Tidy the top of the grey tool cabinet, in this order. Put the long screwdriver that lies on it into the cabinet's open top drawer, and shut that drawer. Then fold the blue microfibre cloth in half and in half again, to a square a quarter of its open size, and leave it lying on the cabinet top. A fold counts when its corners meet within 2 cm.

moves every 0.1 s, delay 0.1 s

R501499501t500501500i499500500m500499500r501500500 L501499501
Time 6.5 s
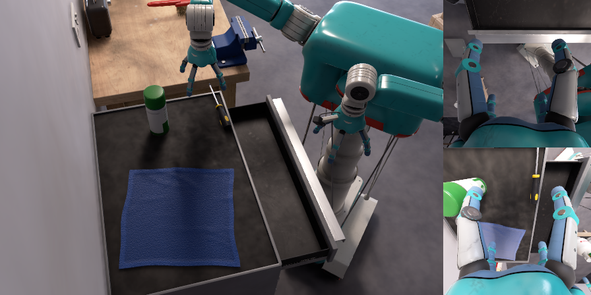C552 R485736499500600500586500449126t500427623i572500623m500572623r428500623e492696570 L579739439500600500414501552126t500573623i573500623m500427623r427500623e648696426

R504505503500500498500t500509500i491500500m500491500r509500500
R509515507501499495500t500512500i488500500m500488500r512500500
R514525511502499492500t500511500i489500500m500489500r511500500 L500498501
R519534514503498489500t500508499i490500499m500490499r510500499
R520539516503498487500t500506500i490500500m500490500r510500500
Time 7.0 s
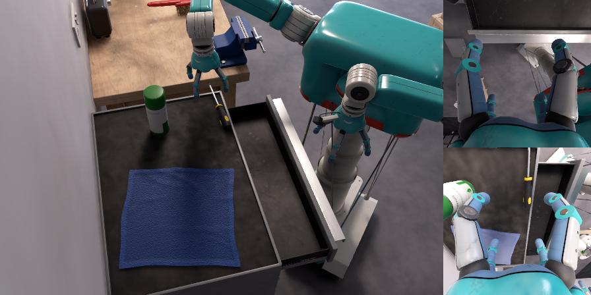C552 R490745502509600503586493450107t500439623i560500624m500560624r440500624e491698572 L579739439500600500414501552126t500573623i573500623m500427623r427500623e648696426

R519540515504498486500t500505500i489500500m500489500r511500500
R516539512503498489500t500506500i488500500m500488500r512500500
R511537508t500507500i490500500m500490500r510500500
R507532505t500508500i496500500m500496500r504500500e499504501
R503525503t500508500i496500500m500496500r504500500
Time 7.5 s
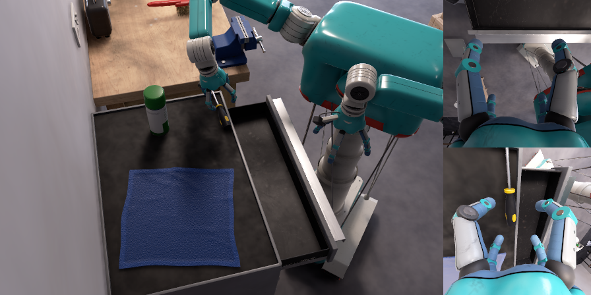C552 R498767508527596508585480452083t500449623i545500623m500545623r455500623e489705576 L579739439500600500414501552126t500573623i573500623m500427623r427500623e648696426

R501514501t500501500i499500500m500499500r501500500
Rt500508499i480500496m500480496r520500496
R500500500t500503500i499500500m500499500r501500500
Rt500514498i483500497m500483497r517500497
Rt500501500i508500501m500508501r492500501
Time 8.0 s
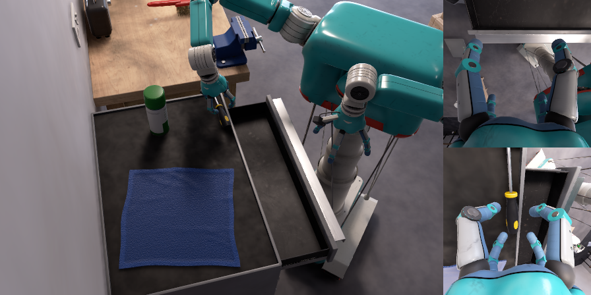C552 R499773508526596508585481452065t500457623i536500622m500536622r464500622e489706575 L579739439500600500414501552126t500573623i573500623m500427623r427500623e648696426

R500498501
Rt500495501
R500497501
R501497501
R501497501t500499500
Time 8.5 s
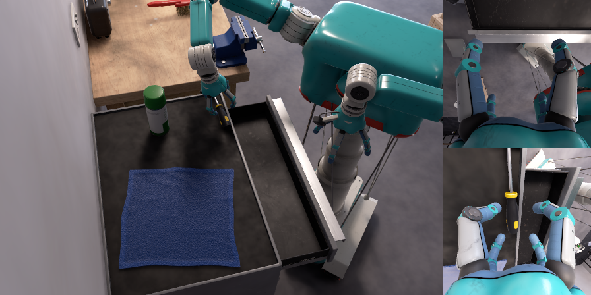C552 R498772508526596508585481452070t500458623i542500623m500542623r458500623e489706576 L579739439500600500414501552126t500573623i573500623m500427623r427500623e648696426

hold
hold
R501510500t500501500i499500500m500499500r501500500
R502520500t500508499i489500499m500489499r511500499
R502521501t500503500i498500500m500498500r502500500
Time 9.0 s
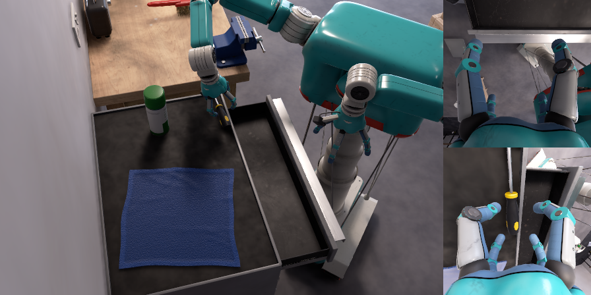C552 R499775508526596508585481451071t500458623i542500623m500542623r458500623e489706575 L579739439500600500414501552126t500573623i573500623m500427623r427500623e648696426

R501516500t500510498i485500497m500485497r515500497
R501509500t500498500i503500500m500503500r497500500
hold
hold
Ri504500501m500504501r496500501
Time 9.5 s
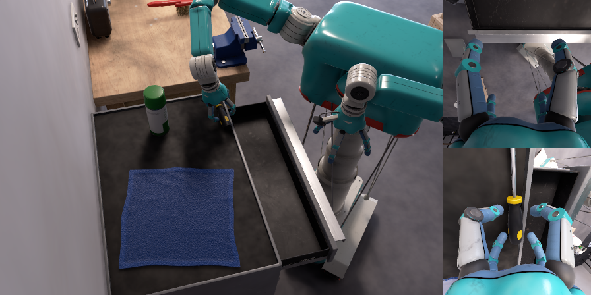C552 R499781508526596508585480452062t500461623i537500622m500537622r463500622e488708574 L579739439500600500414501552126t500573623i573500623m500427623r427500623e648696426

hold
R500501501
R500503501
R500504501
R501504501
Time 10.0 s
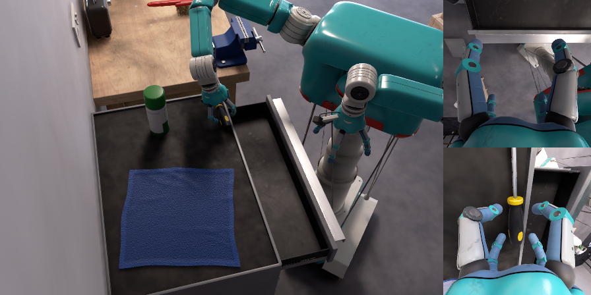C552 R499783508526596508585480452066t500460623i540500623m500540623r460500623e488708574 L579739439500600500414501552126t500573623i573500623m500427623r427500623e648696426

R501505500
R500505500
R500504501
R500504501
R501505501
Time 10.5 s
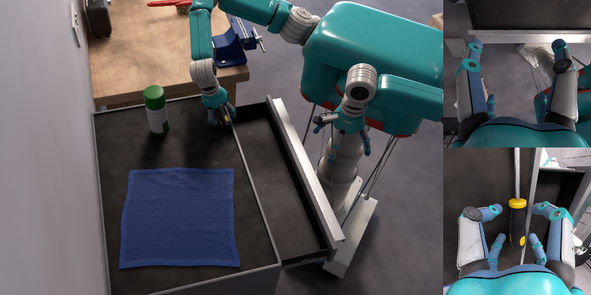C552 R499786508526596508585480452066t500460623i540500623m500540623r460500623e487709573 L579739439500600500414501552126t500573623i573500623m500427623r427500623e648696426

R501499501
Rt500500501
hold
hold
hold
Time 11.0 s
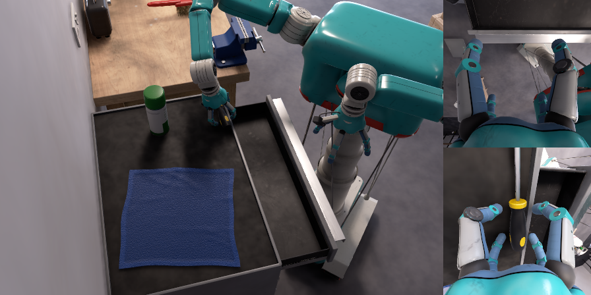C552 R499786508526596508585481452066t500460623i540500623m500540623r460500623e487709573 L579739439500600500414501552126t500573623i573500623m500427623r427500623e648696426

hold
Rt500502500i498500500m500498500r502500500
Rt500505500i495500500m500495500r505500500
hold
Rt500505500i495500500m500495500r505500500
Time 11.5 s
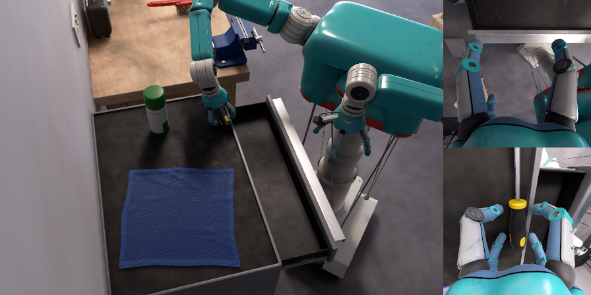C552 R499786508526596508585481452061t500463623i538500623m500538623r463500623e487709573 L579739439500600500414501552126t500573623i573500623m500427623r427500623e648696426

Rt500506500i495500500m500495500r505500500
Rt500506500i495500500m500495500r505500500
Rt500506500i495500500m500495500r505500500
Rt500506500i495500500m500495500r505500500
Rt500506500i495500500m500495500r505500500
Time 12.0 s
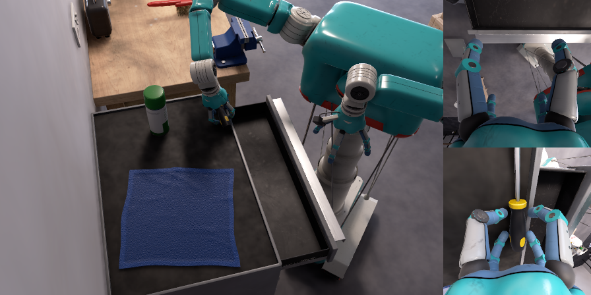C552 R499786508526596508585480452046t500471623i531500623m500531623r469500623e487710573 L579739439500600500414501552126t500573623i573500623m500427623r427500623e648696426

Rt500506500i495500500m500495500r505500500
Rt500506500i495500500m500495500r505500500
Rt500506500i495500500m500499500r501500500
Rt500501500i495500500
Rt500506497i492500497m500490497r509500497
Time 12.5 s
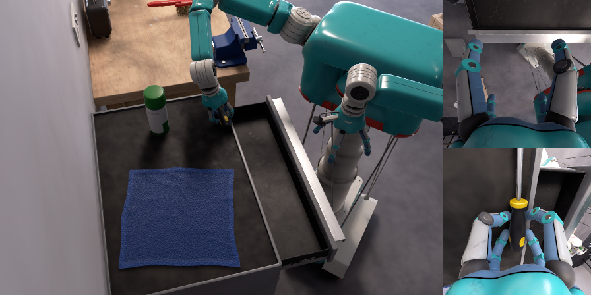C552 R499786508526596508585480452036t500478624i525500624m500528624r473500624e487710573 L579739439500600500414501552126t500573623i573500623m500427623r427500623e648696426

Rt500513493i482500491m500478491r521500491
Rt500521489i473500485m500470485r530500485
Rt500520489i472500484m500470484r529500484
Ri473500485r527500485
hold
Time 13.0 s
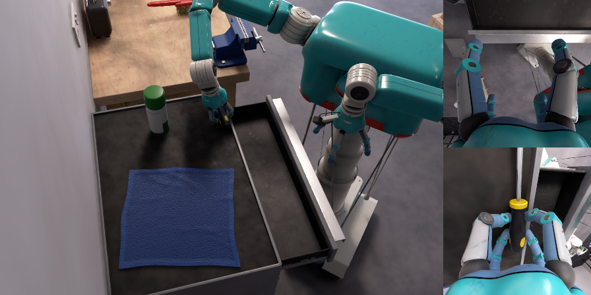C552 R499786508526596508585480452031t500481622i523500622m500525623r477500622e487710573 L579739439500600500414501552126t500573623i573500623m500427623r427500623e648696426

Rt500518490
Rr526500486
Lt500498500i498500500m500502500r502500500
R500489501 L503504499501500503500t500495500i495500500m500505500r505500500
R501477500 L505511495501500507500i495500500m500505500r505500500
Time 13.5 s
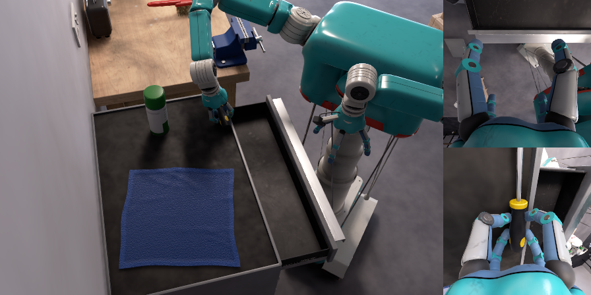C552 R499786508526596508585480452031t500481622i523500622m500525623r477500622e487710573 L579739439500600500414500552126t500572623i572500623m500428623r428500623e648696426

R507471495500501501500 L508518491502500512500t500495500i495500500m500505500r505500500
R516472488499501503500 L511523488503500515500t500496500i496500500m500504500r504500500
R526481478499501505500 L512527486504500517500i496500500m500504500r504500500
R534491471498501507500 L512528486504500518500t500498500i496500500m500504500r504500500
R539497467498501508500e503486461 L511528486503500518500t500497500i496500500m500504500r504500500
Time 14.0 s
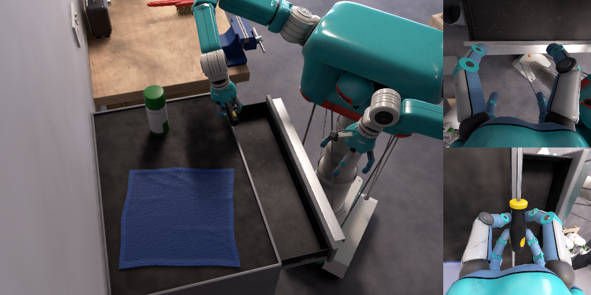C552 R507774501521598506585485450031t500481622i523500622m500525623r477500622e488706570 L583752433474597505418475551115t500565623i564500623m500436623r436500623e664705416

R540498467498501508500e506484456 L511528487503500517500i496500500m500504500r504500500
R540498467497502508500e509485454 L512529487504500517500t500497500i496500500m500504500r504500500
R540499467497502508500e513487451 L512529487504500518500t500497500i496500500m500504500r504500500
R537506470498501507500e516490451 L511529488503500518500t500497500i496500500m500504500r504500500
R532515474498501507500 L510529489503500518500t500497500i496500500m500504500r504500500
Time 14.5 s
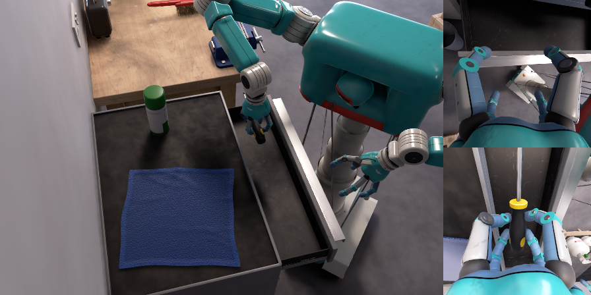C552 R528775483505600502586497449031t500481622i523500622m500525623r477500622e492698545 L588768426444582511431446548105t500560623i558500623m500442623r442500623e687722411

R521527483498501504500 L508530490503500516500t500497500i496500500m500504500r504500500
R509538493 L507531491503500513500t500497500i496500500m500504500r504500500
R501544499499500500500 L504535494502500508500t500496500i496500500m500504500r504500500
R500544501e499521482 L503539496t500496500i496500500m500504500r504500500e503520500
R500541501e500520484 L502541498t500496500i496500500m500504500r505500500
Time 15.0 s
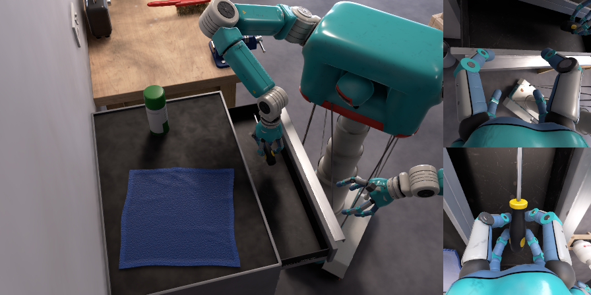C552 R535794476500600500585500448031t500481622i523500622m500525623r477500622e496703527 L592786421427567515445430546095t500555623i553500623m500447623r447500623e702738413

R500537501e500521486 L501540500t500497500i495500500m500504500
R500529501t500518491i474501485m500470483r526501486 L501535501t500497500i495500500m500505500r505500500
R500520501i474501485r526501486 L500526501t500497500i495500500m500505500r505500500
R500515501i474501485r526501486 L502520501500500498500t500496500i494500501m500505500r505500500
R499515499i474501485r526501486 Lt500496500i493500501m500505500r505500500
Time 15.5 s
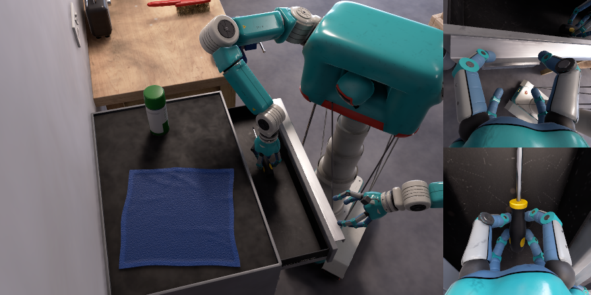C552 R536811477500600500585500448031t500481622i523500622m500525623r477500622e496713520 L592801421425564513448429548084t500551623i552500622m500453623r453500623e701747413

R499511498i474501485r526501486 Lt500496500i492500502m500505500r505500500
Rt500518490i474500486m500472485r527500486 Lt500497500m500505500r505500500
Lt500497500m500505500r505500500
Lt500496500i492500502m500505500r505500500
Lt500495500i497500502m500505500r505500500
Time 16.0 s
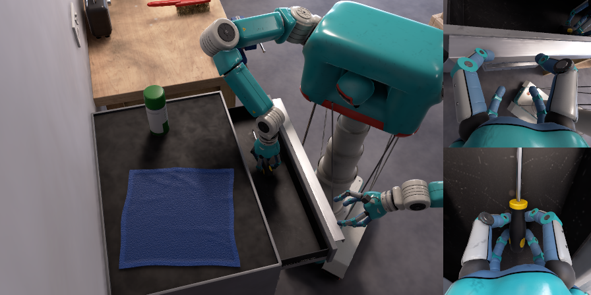C552 R536813477500600499585499448030t500481622i522500622m500525622r477500622e496716519 L592802421424564512449430550073t500545623i554500622m500460623r460500623e701748413

R499506499 Lt500495500m500505500r505500500
R499508499 Lt500495500m500505500r505500500
R499500498 L499500498500500500500t500495500m500505500r505500500
Lt500495500m500505500r505500500
L498500498t500495500i498500501m500506500r506500500
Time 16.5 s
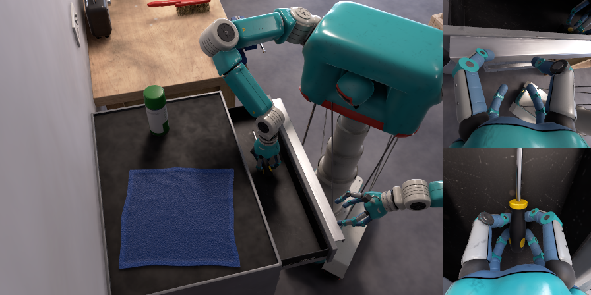C552 R535813476500600500585499448031t500481622i522500622m500525622r477500622e496716519 L592802421423563511451431553059t500538623i553500623m500466623r466500623e702748414

R500500502 Lt500495500m500506500r506500500
Lt500494500m500506500r506500500
Lt500494500i499500500m500506500r506500500
Lt500494500m500506500r506500500
R500500502 Lt500494500m500506500r506500500
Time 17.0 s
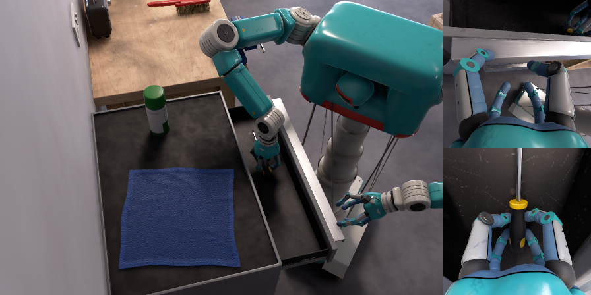C552 R535813476500600500585500448031t500481622i522500622m500525623r477500622e496716519 L591802421423563512450430551043t500530623i553500623m500474623r474500623e701748414

R500499502 Lt500494500m500506500r506500500
R500498501 Lt500494500m500506500r506500500
Lt500494500m500506500r506500500
Lt500494500m500506500r506500500
Lt500494500m500506500r506500500
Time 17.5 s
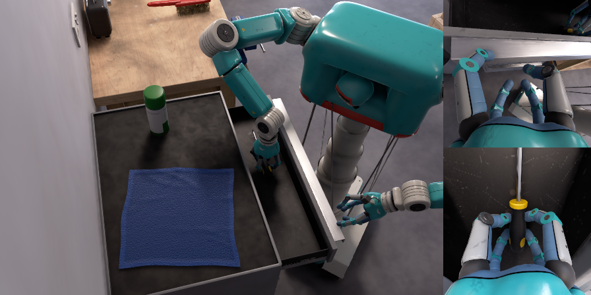C552 R535813476500600500585500448031t500481622i522500622m500525623r477500622e496716519 L591802421423563512450430551026t500521623i554500623m500482624r482500624e701748414

Lt500494500m500506500r506500500
Lt500494500m500506500r506500500
Lt500494499m500506499r506500499
R500499500 Lt500494499m500507499r507500499
Lt500495500m500506500r506500500
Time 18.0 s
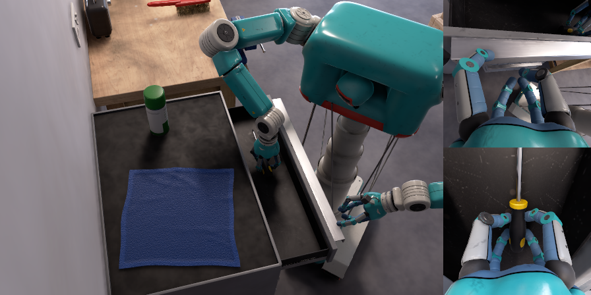C552 R535813476500600500585500448031t500481622i522500622m500525623r477500622e496716519 L591802421423563512450430551007t500511623i554500623m500491623r491500623e701748414

Lt500496501m500505500r505500500
Lt500496500m500505499r505500499
Lt500494500
Lt500497498i496500501m500506497r506500497
Lt500495497i492500500m500509495r510500495
Li491500501m500510496
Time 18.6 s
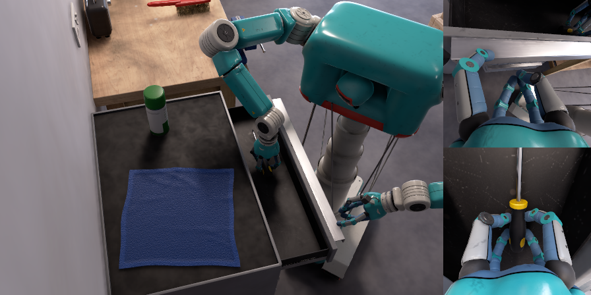C552 R535813476500600500585500448031t500481622i522500622m500525623r477500622e496716519 L591802421423563512450430551000t500507624i553500623m500493624r493500625e701748414

Lm500509496
hold
hold
Lr509500495
hold
Lm500507495
hold
Lm500507496r508500496
Lt500497498m500507496
hold
Lm500507496
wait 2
Lm500506496r507500495
hold
Lt500497498
Lr507500496
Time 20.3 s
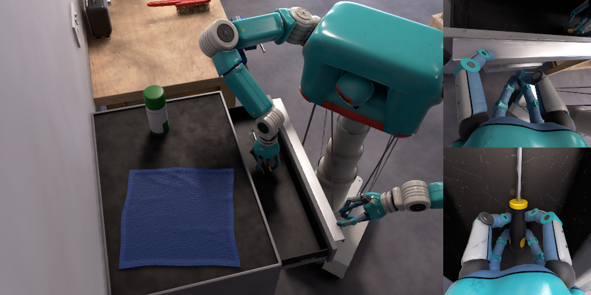C552 R535813476500600500585500448031t500481622i522500622m500525623r477500622e496716519 L591801420423563511450430551000t500506623i552500623m500494623r493500624e701748414

hold
hold
Lm500505497r506500497
hold
Lt500498499
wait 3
Rt500515493i478500489m500476488r522500489 L506502504505499495500m500505497
Rt500506498i491500497m500490497r509500497 L511504505508499492500t500498498
Rt500499500i501500500m500501500r499500500 L510505504507499493500i491500500r505500497
Rt500498500i502500500m500502500r498500500
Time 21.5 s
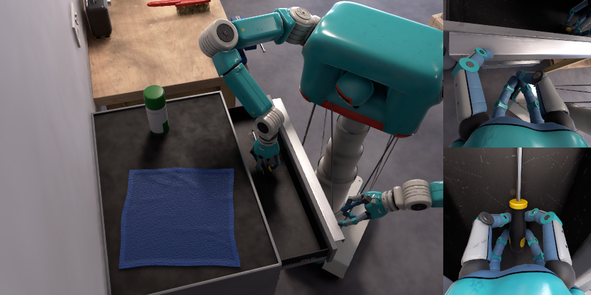C552 R535813476500600500585500448032t500480623i523500623m500525623r476500622e496716519 L593801422426566514447430548000t500507622i556500623m500494623r493500624e702747414

Rt500497500i503500500m500503500r498500500 L505506500503499497500m500504497
Rt500496500i503500500m500503500r497500500 Lt500498499
Rt500486500i512500500m500511500r488500500
Rt500485500i514500500m500514499r485500500 Lt500501501i495500500m500499501r499500500
Rt500489500i510500500m500510500r489500500 Li495500500m500498501
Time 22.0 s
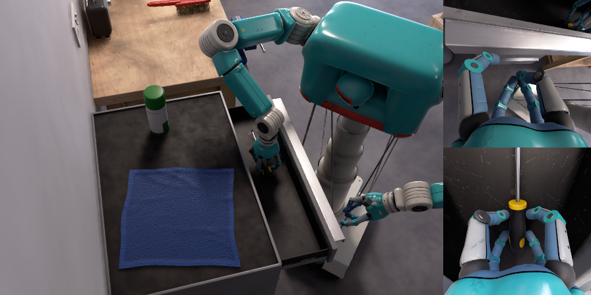C552 R535813476500600500585500448049t500470623i530500623m500532623r469500623e496716519 L594803422428568516444430545000t500507622i545500623m500494622r493500623e702747414

Rt500495500m500503500r495500500 Lt500500501i495500500
Rr500500501 L500498501t500499500i495500500m500501500r501500500
Rr501500500 L500497501t500498500i495500500m500501500
Lt500498500i495500500m500499500r499500500
Rr501500500 L501498501t500497500i495500500m500496499r497500499
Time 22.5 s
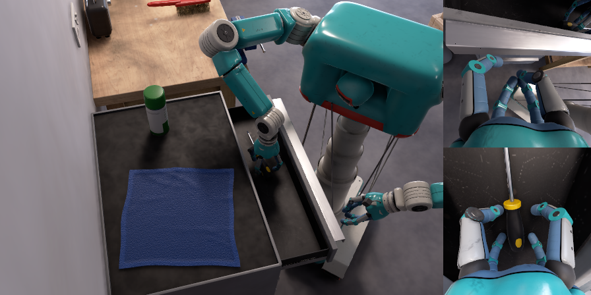C552 R535813476500600500585500448062t500463623i538500623m500538623r462500623e496716519 L594803422428568516444430545002t500508623i538500623m500492624r491500624e702747414

Li495500500
Li495500500m500497500
Lt500498500i495500500m500497501r497500500
Li495500500m500497501
Li495500500m500498500
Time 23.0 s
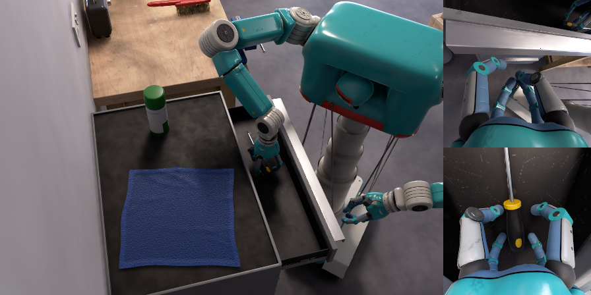C552 R535813476500600500585500448062t500463623i538500623m500538623r462500623e496716519 L594803422428568516444430545004t500505623i531500623m500488623r487500623e702747414

Lt500499500i495500500
Li495500500r499500500
Li495500500
Lt500499500i495500500m500499500
Li495500500
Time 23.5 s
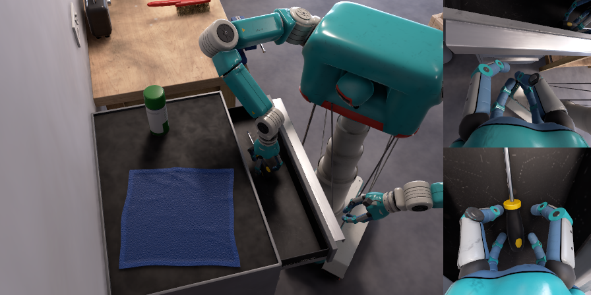C552 R535813476500600500585500448062t500463623i538500623m500538623r462500623e496716519 L594803422428568516444430545004t500504623i525500623m500486623r486500623e702747414

Li495500500
Li495500500
Rt500501500i499500500m500498500r502500500 Li495500500
R501490501t500505500i496500500m500495500r505500500 Li494500500
R501476500 Li494500500
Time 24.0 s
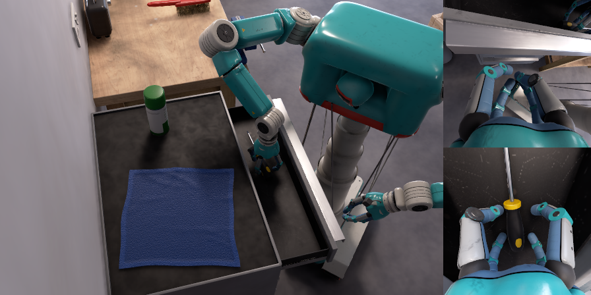C552 R535813476500600500585500448061t500463623i538500623m500537623r463500623e496716519 L594803422428568516444430545004t500503623i518500623m500486623r486500623e702747414

R500462500500502500500t500505500i496500500m500495500r505500500 Li494500500
R500453501500505500500t500504500i496500500m500495500r505500500 L500499501i494500500
R501449501500510500500t500504500i496500500m500495500r504500500e503471517 L495499500i494500500
R501449501500515500500i496500500m500497500e505471516 L489499498i494500499
R498454498501517500500t500504499i495500499m500494498r506500498e505477514 L486498497i493500499
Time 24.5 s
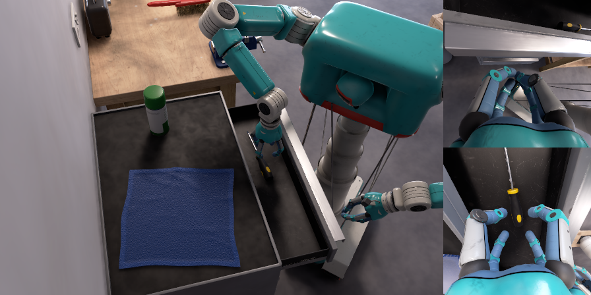C552 R535790476500600500579500439047t500470623i532500623m500530623r470500623e496704527 L593803422428568516444430545004t500503623i511500624m500486623r486500623e701747413

R494461494501518500500t500500501i500500501m500499500r501500500e504483510 L485498497i493500499
R491473491500518500500i499500500e503490505 L485499497t500499499i496500498m500501499r502500499
R489484488500518500500t500499501e503495500 L485498497t500496498i492500496m500506498r506500498
R486493487500518500500i499500500 L484498497
R484496485500518500500 L481498496i494500496
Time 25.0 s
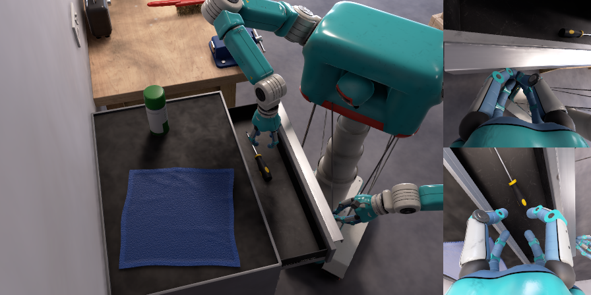C552 R531775471500600500554500416044t500471624i530500623m500529623r471500623e498696531 L585803420428568516444430545001t500503623i508500624m500488622r488500622e694749412

R483498484500518500500 L479498496t500497498i495500497m500502499
R483498483500518500500 L477498495
R483498483500518500500 L476497495t500498498
R482498483500518500500 L475497495
R482498483499517501500e505501490 L475497495i496500497
